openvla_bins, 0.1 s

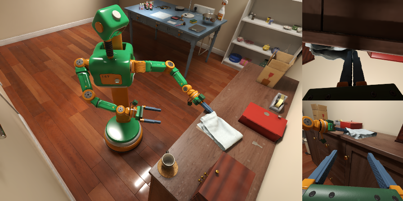R 46 94 915, 99 15 7, -6 72 -69, 80. L 386 78 956, 62 70 -36, 72 -31 63, 2. Camera 1554, 5 -69 -72

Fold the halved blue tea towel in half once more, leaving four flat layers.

128 128 128 128 128 128 255 128 128 128 131 131 126 0
